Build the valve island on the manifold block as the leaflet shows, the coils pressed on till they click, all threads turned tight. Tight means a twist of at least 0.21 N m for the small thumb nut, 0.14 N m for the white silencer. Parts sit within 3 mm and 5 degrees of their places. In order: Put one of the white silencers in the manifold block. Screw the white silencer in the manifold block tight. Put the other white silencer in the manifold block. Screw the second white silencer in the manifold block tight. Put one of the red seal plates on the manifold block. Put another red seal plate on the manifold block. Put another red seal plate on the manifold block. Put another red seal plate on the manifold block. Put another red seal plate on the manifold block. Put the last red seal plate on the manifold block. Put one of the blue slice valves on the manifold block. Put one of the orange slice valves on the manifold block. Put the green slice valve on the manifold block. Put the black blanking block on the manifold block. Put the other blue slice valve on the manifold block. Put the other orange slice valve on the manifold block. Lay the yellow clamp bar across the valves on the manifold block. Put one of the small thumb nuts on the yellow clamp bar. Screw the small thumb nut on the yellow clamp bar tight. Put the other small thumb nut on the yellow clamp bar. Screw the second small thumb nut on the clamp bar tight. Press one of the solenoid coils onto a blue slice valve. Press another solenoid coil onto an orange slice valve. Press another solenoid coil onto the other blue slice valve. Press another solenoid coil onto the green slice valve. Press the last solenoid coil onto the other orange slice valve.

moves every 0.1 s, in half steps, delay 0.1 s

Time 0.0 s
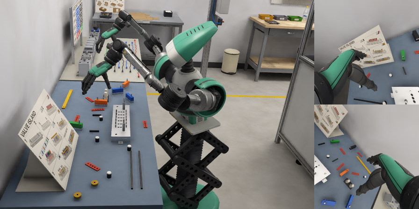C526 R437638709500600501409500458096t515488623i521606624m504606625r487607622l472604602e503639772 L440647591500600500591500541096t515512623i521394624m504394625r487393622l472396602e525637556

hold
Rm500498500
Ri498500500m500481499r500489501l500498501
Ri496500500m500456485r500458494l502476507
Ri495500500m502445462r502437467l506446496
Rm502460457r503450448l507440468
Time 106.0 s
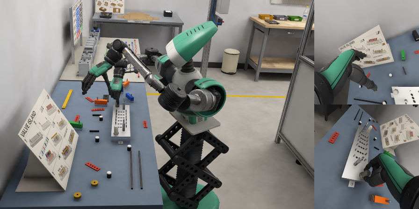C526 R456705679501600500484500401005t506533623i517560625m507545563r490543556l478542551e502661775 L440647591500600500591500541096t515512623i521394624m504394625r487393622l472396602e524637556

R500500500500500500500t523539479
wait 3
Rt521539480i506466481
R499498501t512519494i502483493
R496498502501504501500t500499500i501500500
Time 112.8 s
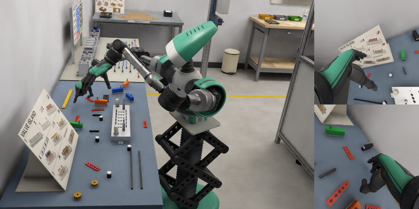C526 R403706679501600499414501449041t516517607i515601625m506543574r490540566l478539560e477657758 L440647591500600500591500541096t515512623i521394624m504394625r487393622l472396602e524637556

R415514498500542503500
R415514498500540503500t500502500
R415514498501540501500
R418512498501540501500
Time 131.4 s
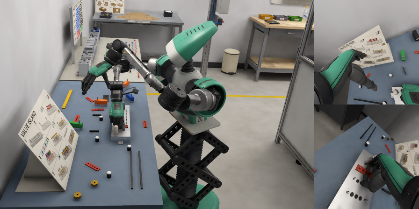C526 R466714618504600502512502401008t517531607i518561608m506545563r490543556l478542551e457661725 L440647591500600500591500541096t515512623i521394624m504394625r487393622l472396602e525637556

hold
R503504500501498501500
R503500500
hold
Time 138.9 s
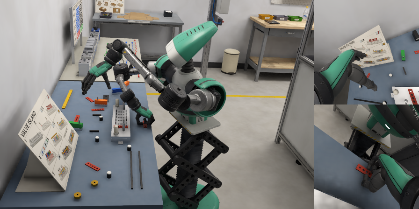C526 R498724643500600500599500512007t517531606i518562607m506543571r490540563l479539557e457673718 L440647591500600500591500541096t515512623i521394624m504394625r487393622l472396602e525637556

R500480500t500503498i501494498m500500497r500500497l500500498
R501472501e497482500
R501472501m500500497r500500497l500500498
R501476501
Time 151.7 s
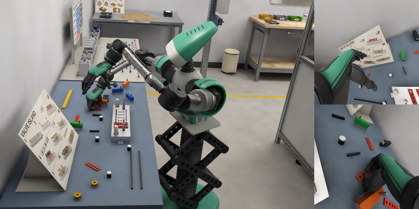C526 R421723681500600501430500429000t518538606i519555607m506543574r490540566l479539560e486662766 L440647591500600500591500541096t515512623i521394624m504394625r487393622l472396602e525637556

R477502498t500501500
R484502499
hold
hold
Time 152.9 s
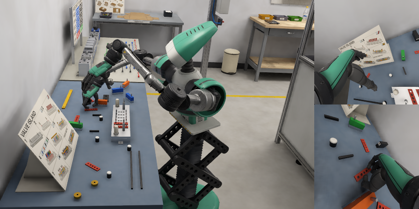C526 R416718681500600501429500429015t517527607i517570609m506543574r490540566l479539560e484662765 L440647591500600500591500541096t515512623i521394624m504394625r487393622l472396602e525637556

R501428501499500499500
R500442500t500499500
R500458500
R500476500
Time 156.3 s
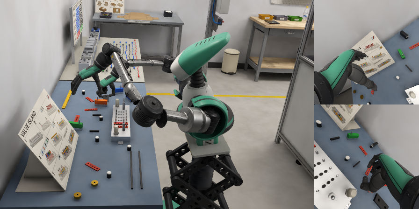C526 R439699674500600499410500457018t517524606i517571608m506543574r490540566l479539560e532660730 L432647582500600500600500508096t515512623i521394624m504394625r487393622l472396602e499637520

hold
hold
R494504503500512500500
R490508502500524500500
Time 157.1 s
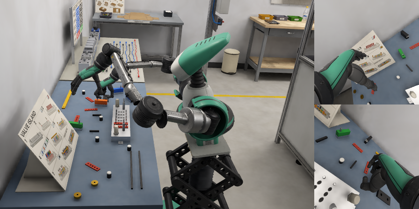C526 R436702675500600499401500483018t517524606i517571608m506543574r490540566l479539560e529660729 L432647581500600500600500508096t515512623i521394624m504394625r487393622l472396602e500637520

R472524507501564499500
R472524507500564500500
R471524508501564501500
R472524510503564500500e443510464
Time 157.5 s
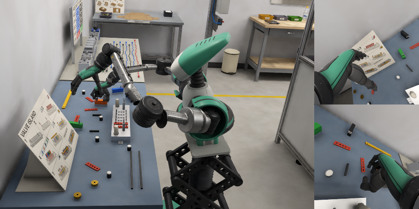C526 R430707676500600499404500528018t517524606i517571608m506543574r490540566l479539560e520663725 L432647581500600500600500508096t515512623i521394624m504394625r487393622l472396602e499637520

R473524508501566499500e441506460
R472524507500566500500e441510455
R472524507501564499500e441510452
R472522507501562499500
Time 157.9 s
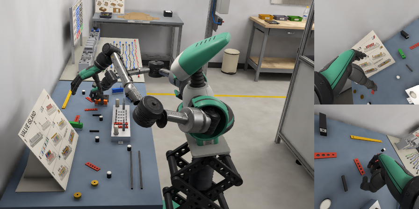C526 R424712678500600499428500569018t517524606i517571608m506543574r490540566l479539560e508665717 L432647581500600500600500508096t515512623i521394624m504394625r487393622l472396602e500637520

R475520507501558499500
R479518505500550500500
R486514503500536500500
R492508503501524501500
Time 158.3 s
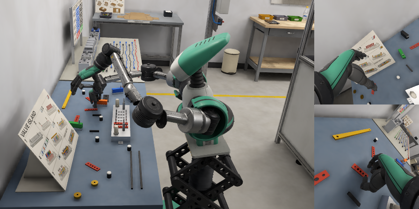C526 R419717680500600499462501593018t517524606i517571608m506543574r490540566l479539560e498667707 L432647581500600500600500508096t515512623i521394624m504394625r487393622l472396602e499637520

R494504503501514501500
R497502500
hold
hold
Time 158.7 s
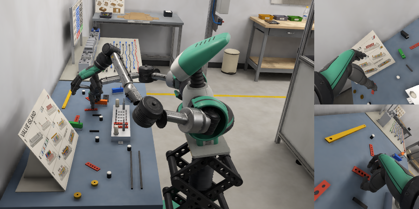C526 R417718680500600500474500597018t517524606i517571608m506543574r490540566l479539560e495668704 L432647581500600500600500508096t515512623i521394624m504394625r487393622l472396602e499637520

hold
hold
R497512497
R495524493500500497500
R497526494
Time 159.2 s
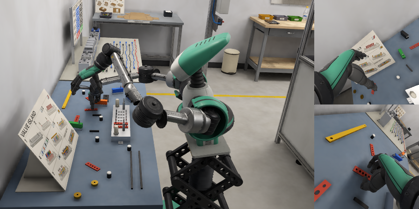C526 R417720680500600500474500596018t517524606i517571608m506543574r490540566l479539560e495669704 L432647581500600500600500508096t515512623i521394624m504394625r487393622l472396602e499637520

R499520499
R500512500
R500508500
hold
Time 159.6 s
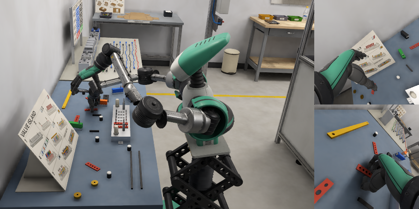C526 R417724679501600500474500596018t517524606i517571608m506543574r490540566l479539560e495671702 L432647581500600500600500508096t515512623i521394624m504394625r487393622l472396602e499637520

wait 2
R500502500
Ri500499500
R503504500
R501500499
R500498500
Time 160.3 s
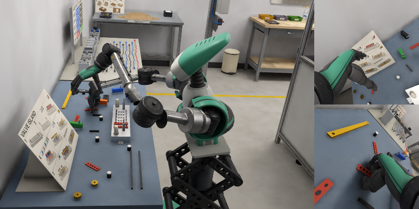C526 R417724679501600500474500596018t517524606i517570607m506543574r490540566l479539560e495671702 L432647581500600500600500508096t515512623i521394624m504394625r487393622l472396602e499637520

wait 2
Ri500501501
hold
R501500499t501505500i501495500
hold
Ri500495500
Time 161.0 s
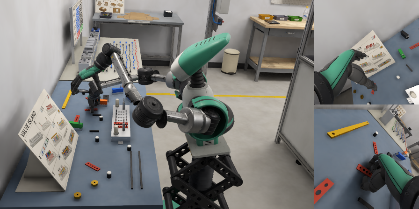C526 R417724679501600500474500596016t517525606i517569608m506543574r490540566l479539560e495671702 L432647581500600500600500508096t515512623i521394624m504394625r487393622l472396602e499637520

Rt500502500i500495500
Ri500495500
Rt500502500i501495500
Ri500498500
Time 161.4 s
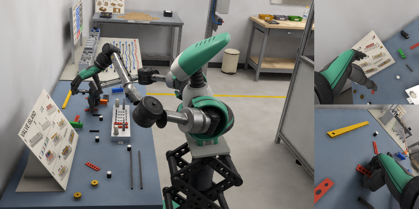C526 R417724679501600500474500596009t518529606i518562608m506543574r490540566l479539560e495671702 L432647581500600500600500508096t515512623i521394624m504394625r487393622l472396602e499637520

Rt500501499i500499499r500500499
Rt500503498i500497498m500500498r500500497l500500498
Rm500500497
R500494500t500504499i501495498m500500497r500500497l501500497
R501486501i501494498m500500497r500500497
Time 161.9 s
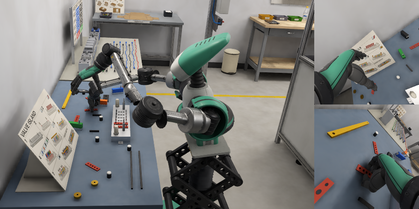C526 R417724679501600500474500596007t518531606i518562608m506543572r490540564l478539558e495671702 L432647581500600500600500508096t515512623i521394624m504394625r487393622l472396602e499637520

R501476501t500504498i501493497m500500497r500500497l501501498
R500472500t500506497i501492497m500500497r500500497l500500498
R500472500
R500476500m500500497r500500497l500500498
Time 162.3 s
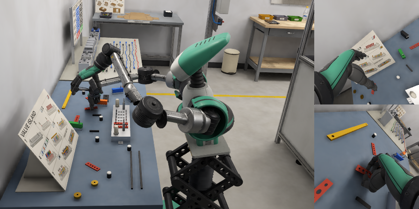C526 R417720679501600500474500596007t518531607i518561608m506543568r490540560l479540555e495670702 L432647581500600500600500508096t515512623i521394624m504394625r487393622l472396602e499637520

R500484500
R500492500m500500497r500501498l501501498
hold
hold
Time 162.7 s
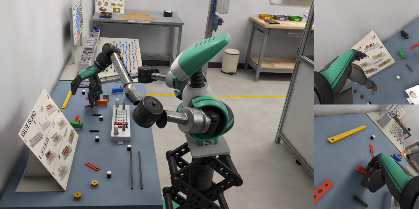C526 R417717679501600500474500596007t518531607i518561609m506543565r491540558l479540553e494668702 L432647581500600500600500508096t515512623i521394624m504394625r487393622l472396602e499637520

Rm500501499r499501499l500501499
R501498493500494500500
R501494482500484500500
R501490469501472501500m500501499r500501499l500501499
R502488453500460503500
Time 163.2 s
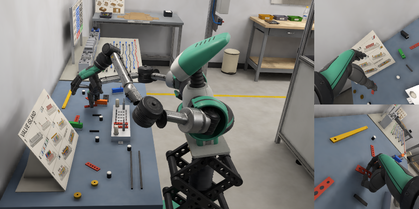C526 R416716677501600500469500595007t518531607i518561609m506544563r490542557l479541552e495668703 L432647581500600500600500508096t515512623i521394624m504394625r487393622l472396602e499637520

R503490446499452501500
R504492445499448499500e509492514
R507492447500446500500e511490515
R509490449499446501500e512494516
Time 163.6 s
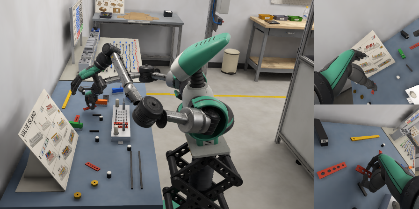C526 R417714667501600500440500580008t518531607i518561609m506545563r490542556l478542551e496668705 L432647581500600500600500508096t515512623i521394624m504394625r487393622l472396602e499637520

R512490451499446501500e514496518
R513492453497448500500
R516490455497448500500
R518490460497446500500
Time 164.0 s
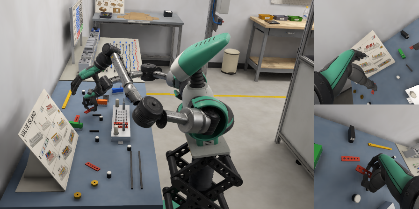C526 R419712656500600500414500550008t518531607i518561609m506545563r490542556l478542551e499666708 L432647581500600500600500508096t515512623i521394624m504394625r487393622l472396602e499637520

R519490461499446501500
R522492464500448500500
R525492466499448499500
R525490469497446500500e521490522
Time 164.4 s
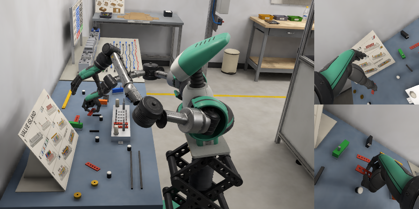C526 R423711648500600500401501514008t518531607i518561609m506545563r490542556l478542551e502667712 L432647581500600500600500508096t515512623i521394624m504394625r487393622l472396602e499637520

R527490470497446500500
R530490473499448499500
R533492476499448499500
R536490478499446501500
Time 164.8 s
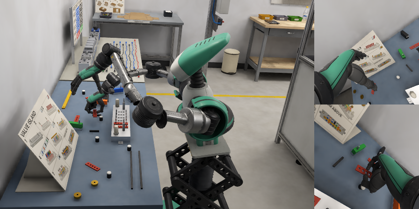C526 R429709641502600499403501475008t518531607i518561609m506545563r490542556l478542551e505665715 L432647581500600500600500508096t515512623i521394624m504394625r487393622l472396602e499637520

R537490480500446500500
R539490484499446499500
R540492485499446499500
R543492488499448499500
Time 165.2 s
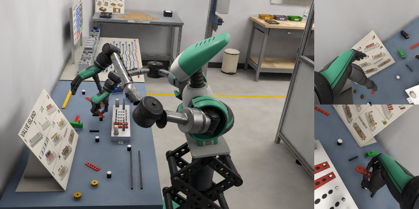C526 R436707637502600500421501439008t518531607i518561609m506545563r490542556l478542551e509665718 L432647581500600500600500508096t515512623i521394624m504394625r487393622l472396602e499637520

R546492491499448499500
R549490493499446499500e509496505
R551492495501446499500e506494505
R552492499501446499500
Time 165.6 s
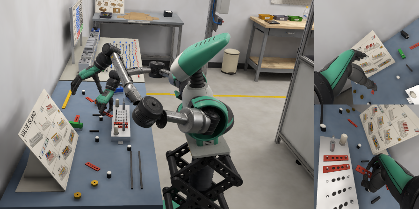C526 R446705635502600500449501414008t518531607i518561609m506545563r490542556l478542551e511665719 L432647581500600500600500508096t515512623i521394624m504394625r487393622l472396602e499637520

R554496500501446499500
R554494503501448499500
R553498505500452497500
R547502505500460497500
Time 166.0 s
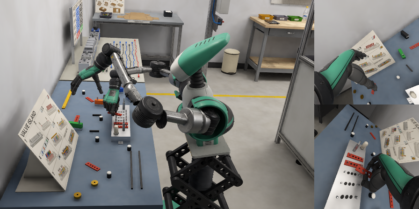C526 R457704635502600501486502401008t518531607i518561609m506545563r490542556l478542551e512665720 L432647581500600500600500508096t515512623i521394624m504394625r487393622l472396602e499637520

R534512504501470499500
R519522503501482499500
R509524502
R504514501
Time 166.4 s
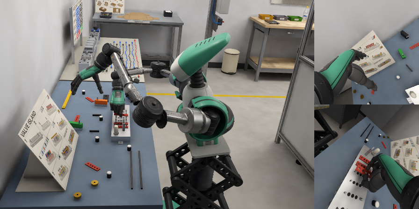C526 R464706635502600502509502400008t518531607i518561609m506545563r490542556l478542551e513667720 L432647581500600500600500508096t515512623i521394624m504394625r487393622l472396602e499637520

hold
hold
R500500500
Ri502492495r500501500
hold
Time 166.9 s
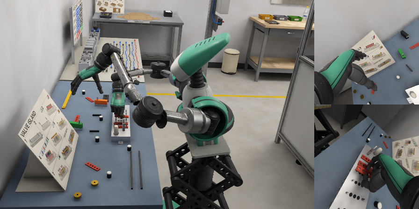C526 R465708635503600502509502400008t518531607i518561609m506545563r490542556l478542551e513667721 L432647581500600500600500508096t515512623i521394624m504394625r487393622l472396602e499637520

hold
R500500500501498499500
R497504500506498497500
R494508500506498497500
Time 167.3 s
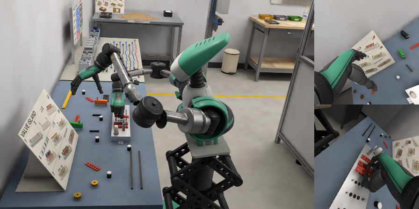C526 R465708635503600502510502400008t518531607i519561608m506545563r490543556l478542551e513667720 L432647581500600500600500508096t515512623i521394624m504394625r487393622l472396602e499637520

R497508500
R500510500
R501508501
R500508500
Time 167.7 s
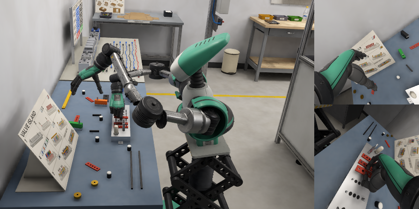C526 R464710636505600505511504401008t518531607i519561608m506545563r490543556l478542551e511668719 L432647581500600500600500508096t515512623i521394624m504394625r487393622l472396602e499637520

R501508499
R501508499
R500508500
R500508500
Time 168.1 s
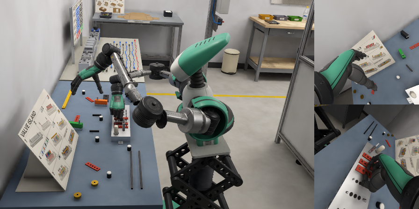C526 R464712635505600505511504401008t518531607i519561608m506545563r490543556l478542551e511668719 L432647581500600500600500508096t515512623i521394624m504394625r487393622l472396602e499637520

R500510500
R500508500
R500508500
R500506500
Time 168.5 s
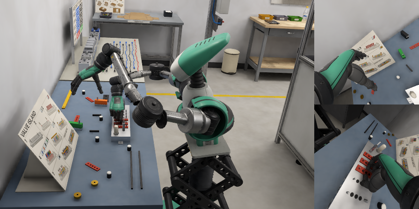C526 R464714635505600505511504401008t518531607i519561608m506545563r490543556l478542551e511669719 L432647581500600500600500508096t515512623i521394624m504394625r487393622l472396602e499637520

hold
hold
hold
Lm500501500
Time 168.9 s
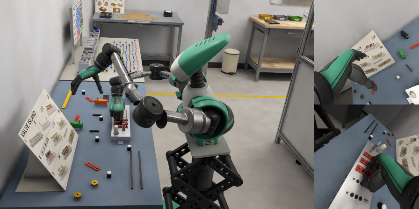C526 R464715635505600505511504401008t518530607i519561608m506545563r490543556l478542551e511669719 L432647581500600500600500508096t515512623i521394624m504394625r487393622l472396602e499637520

Li498500500m500515500r500508501l500501501
Li496500500m500547485r500538496l502520507
Ri501493497 Li495500500m501555465r502563471l505552498
Lm502540454r502552450l507562471
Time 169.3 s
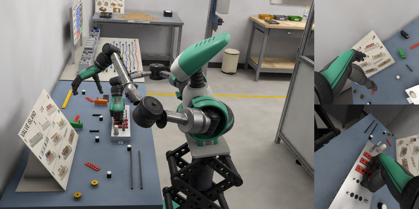C526 R464715635505600504511504401008t518530607i519561607m506545563r490543556l478542551e511669719 L432647581500600500600500508092t515512623i519394624m504416623r487408623l472401605e499637520

Li498500500m502516465r502525452l505540452
Lr501504474l502512464
Ll500499483
hold
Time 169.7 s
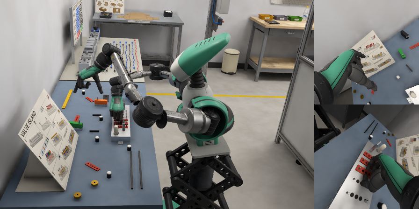C526 R464715635505600504511504401008t518530607i519561608m506545563r490543556l478542551e511669719 L432647581500600500600500508072t515512623i515395624m506456576r490460569l479462565e499637520

R500500500500500500500 Lr500500499
hold
hold
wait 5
Rt500505497i500495498 L504516490500494500500t500497501i500503501
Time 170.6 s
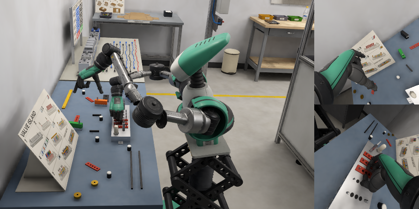C526 R464715635505600504511504401008t518530607i519561608m506545563r490543556l478542551e511669719 L432647581500600500600500508072t515512623i515394624m506456575r490460566l478461560e499637520

R501502501501500499500t500501499i500499499 L508534480500488500500t500491502i500508502
Rt500499500i500501500 L510556468500480500500t500489501i500511501
R500498500t500498500i500501500 L511570458500474500500t500488500i500512499
R500482503t500497500i500502500 L515580454500470500500t500491497i500511493
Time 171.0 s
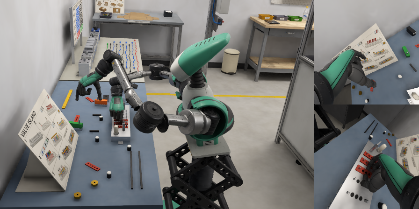C526 R464715635505600505511504401008t518530607i518561607m506545563r490543556l478542551e511669719 L433655576500600500598500519057t515502625i515405626m506456575r490460566l478461560e500641516

R500464508501504501500t500497500i500503500 L516584453500468500500t500491492i500512486
R503454524501516501500i500504500m500499505r500499502l500500502 L516588450499466499500t500488484i500512484e519534461
R505454539499528501500t499500499i499503500m500499506r500498506l501498505 L517590448499466499500t500490485i501510489e518530468
R507452561499540501500m500500506r500499504l501497505 L517590448499466499500t500490490i501509496e518532471
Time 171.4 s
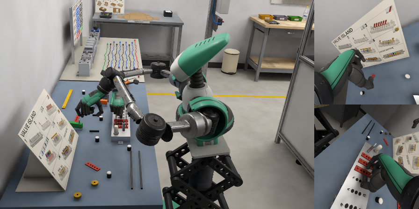C526 R464707639505600505503505400013t518527607i518565608m506544565r490542557l478542552e513667721 L436674566500600500591500542033t516487613i516422609m506456575r490460566l478461560e503649508

R506450576499550501500m500500506r500499502l501498505 L516588450500468500500t501491496i500503499
R508450583499556501500m500499505r500498504l500500503 L517590448500468500500t501497499i501504500
R507450582499556501500m500499504l500500502 L517590448500466500500t500497500i500502500
R507448582499556501500l500500502 L516588450499466499500t500498500
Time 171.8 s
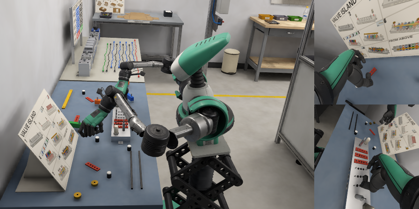C526 R466697655505600502466503406013t517527606i517566608m506543573r490540563l479540558e530661729 L440693555499600500578500562022t517479607i517429607m506456575r490460566l478461560e508657501

R505448583499556501500r500500502 L515584454499470499500
R505448583499556501500 L514576458500474500500t500501500i500502500l500500499e515524487
R505448583500556503500r500501501 L513566465500478500500t500499499i500504499m500500498r500499498l500500498
R508448583501556501500e562496500 L507552474500484500500t500500499i500501500m500501500r500499500l500500499
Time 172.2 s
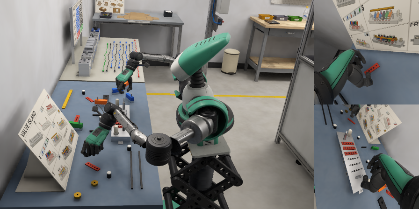C526 R467686672503600499431501428012t517527606i517566608m506543574r490539565l479540559e549656733 L442710545500600500563500577019t516478607i517431608m506456574r490460566l478461560e511664498

R508450583501556501500 L505538486500490500500t501499500i500499500
R505450583501554501500 L503520494m500500501r500500501l501500501
R505450580501554501500 L501506499
R506454573501550501500 Li500499500
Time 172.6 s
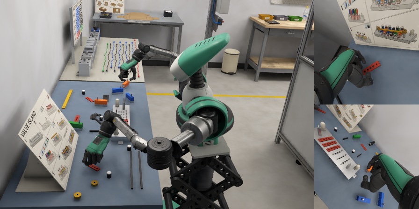C526 R468675690501600499408500461012t517527606i517566608m506543574r490540566l479540559e562655732 L443717543500600500558500581018t517476606i517431607m506457574r490459566l479461559e513667496

R506462562501542501500 L500500500
R504472547503530500500
R501480531501520499500
R499490516501512499500
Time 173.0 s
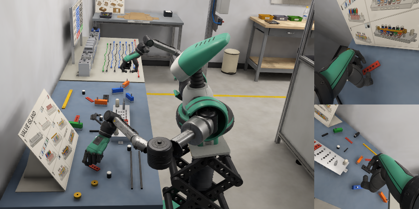C526 R469668702500600500401500488012t517527606i517566608m506543574r490540566l479540559e567653732 L443717543500600500558500581018t517476606i517430607m506456574r490459566l479461560e513667496

R500496506
hold
hold
R500500500
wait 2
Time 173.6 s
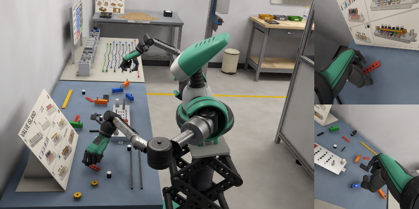C526 R469667704500600500400500491012t517527606i517566608m506543574r490540566l479540559e567653732 L443717543500600500559500581018t517476606i517430607m506456574r490459566l479461560e513667496

L496512499
L493524499
L496526499
L500522500
